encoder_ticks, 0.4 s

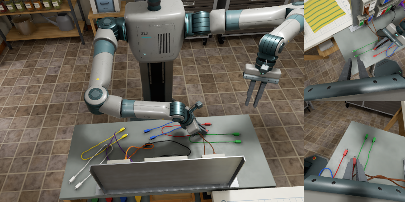R joints 82 8 -94 93 94 -52 -21, 529 208 30, -12 56 -82, 98 20 0, 11. L joints 132 72 -117 122 98 -79 28, 527 389 226, 29 -10 -95, -34 -94 0, 22. Torso joints 687. Base. Camera 1130 -25 1002, -64 -1 -77, 4 100 -5
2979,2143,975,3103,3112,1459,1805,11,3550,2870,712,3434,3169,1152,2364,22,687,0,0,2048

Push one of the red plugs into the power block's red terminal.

3054,2187,991,3202,3120,1453,1920,0,3550,2869,713,3435,3169,1151,2365,22,687,0,0,2048
